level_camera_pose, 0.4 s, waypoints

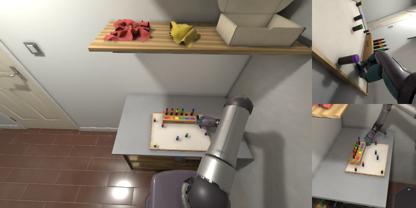R 347 842 526, -18 81 56, -97 -22 1, 4, tips 14 33 124, 16 60 126, 6 43 74, -10 40 65, -21 39 59. Base. Camera 868, 0 76 65, 100 0 0
R587711382482581556403478501004t500500500i500500500m500500500r500500500l500500500 B500500500

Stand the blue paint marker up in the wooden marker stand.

R587709382484582555403478505000t501505499i501495499m500500495r500500495l501500496
